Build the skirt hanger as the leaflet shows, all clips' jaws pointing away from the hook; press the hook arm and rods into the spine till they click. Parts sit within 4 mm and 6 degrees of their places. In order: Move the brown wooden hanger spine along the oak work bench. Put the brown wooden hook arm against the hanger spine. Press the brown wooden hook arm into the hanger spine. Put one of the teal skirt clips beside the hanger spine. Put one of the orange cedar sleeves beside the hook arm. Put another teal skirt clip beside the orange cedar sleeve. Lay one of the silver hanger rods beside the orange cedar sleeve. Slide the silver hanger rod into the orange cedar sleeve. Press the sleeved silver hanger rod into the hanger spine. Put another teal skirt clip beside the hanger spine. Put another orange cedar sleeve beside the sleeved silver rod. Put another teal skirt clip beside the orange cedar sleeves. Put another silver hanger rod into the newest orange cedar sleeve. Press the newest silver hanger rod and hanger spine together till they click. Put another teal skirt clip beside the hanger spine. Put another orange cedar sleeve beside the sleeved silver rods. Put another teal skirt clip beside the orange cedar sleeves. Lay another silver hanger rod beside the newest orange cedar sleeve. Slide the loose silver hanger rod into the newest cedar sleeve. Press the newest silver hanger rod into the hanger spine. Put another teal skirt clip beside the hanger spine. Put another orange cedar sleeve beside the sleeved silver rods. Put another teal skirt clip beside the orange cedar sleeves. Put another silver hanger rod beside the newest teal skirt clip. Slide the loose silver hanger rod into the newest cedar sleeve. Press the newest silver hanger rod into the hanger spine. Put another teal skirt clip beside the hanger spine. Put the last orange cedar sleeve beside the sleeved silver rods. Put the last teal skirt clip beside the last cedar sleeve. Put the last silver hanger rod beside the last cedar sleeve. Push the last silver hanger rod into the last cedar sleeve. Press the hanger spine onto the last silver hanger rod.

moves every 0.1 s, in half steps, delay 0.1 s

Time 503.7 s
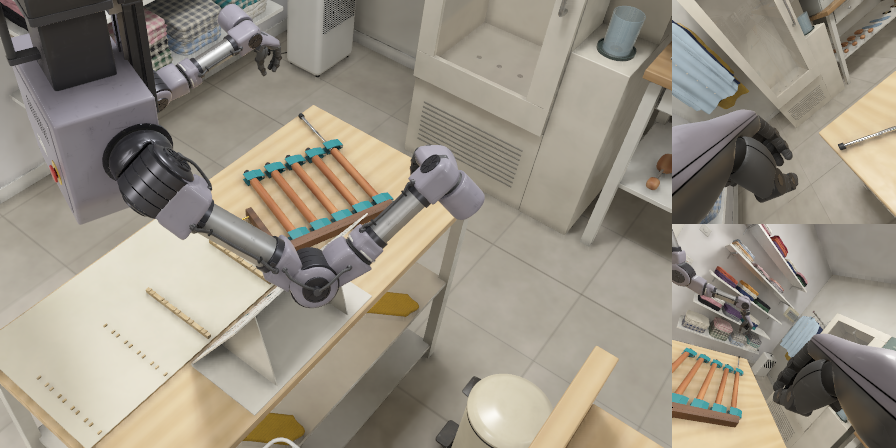C547 R557772545489587549482450585000t515541624i521551625m505549625r488541560l473539555e501773472 L466818702500600500433500426018t515470624i522437626m505437625r489460566l473462559e397784623

R544500514497504500500 L508500500500504500500
R581502530493510501500 L520500500500508500500
R595504542490514501500 L524498502500508500500
R589512547487516501500 L523500501500508500500
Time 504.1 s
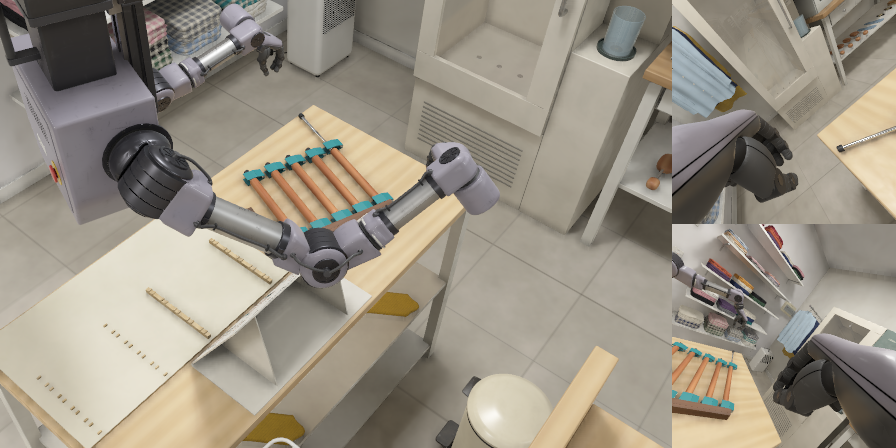C547 R569773550491588547487452587000t515541624i521551625m505549625r488541560l473539555e506768480 L468818702500600501430500429018t515470624i522436626m505437625r489460566l473462559e399783624

R552528555482522501500 L520502498500510500500
R515540565476528501500 L521500499500510500500
R483552569476530501500 L518500502500508500500
R462556570476530501500 L520498500500508500500
